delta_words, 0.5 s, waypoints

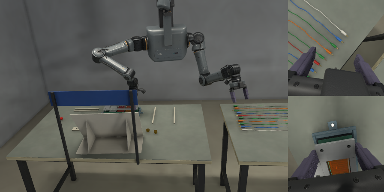R -140 894 1838, 0 100 0, -11 0 -99, 86. L 607 771 1582, 16 91 -39, -93 0 -37, 94. Base. Camera 958, -3 40 91, 100 7 0

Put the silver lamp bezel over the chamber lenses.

R down 9 tipaway 0 close 10 L right 0 B500500500
